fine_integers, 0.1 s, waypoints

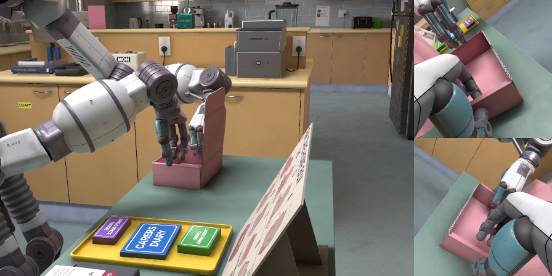R 553 -74 876, 5 -1 -100, 19 98 0, 33, tips 21 30 153, 32 83 155, 6 82 154. L 599 135 814, 1 -5 -100, 15 99 -4, 0, tips 24 -44 133, 28 -69 133, 9 -56 76. Base. Camera 820 -1329 1269, -13 96 -26, 99 13 -2
55339,-7366,87564,2893,30825,-42,3254,2141,2966,15293,3153,8290,15462,570,8229,15419,59925,13534,81350,2345,31155,-686,0,2430,-4391,13257,2752,-6924,13327,881,-5644,7643,0,0,0

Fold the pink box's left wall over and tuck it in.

55099,-8608,87164,2916,30988,-68,3069,2141,3266,15293,3122,8304,15487,574,8232,15406,59674,13508,80483,2333,31261,-505,0,2711,-5684,12685,2915,-6079,12812,880,-5538,7857,-6,-5,-6
